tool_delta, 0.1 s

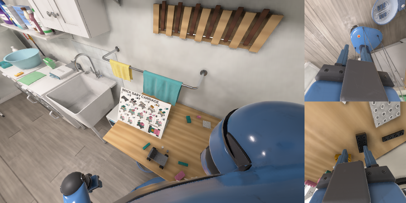R 545 797 329, 0 100 0, 89 0 45, 50. L -310 755 41, 0 100 0, 91 0 41, 40. Base. Head -24 49. Camera 846, 0 75 66, 100 0 0

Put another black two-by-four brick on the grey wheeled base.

R500499499500500500500 L500499500500500500500 B497489514 E501500
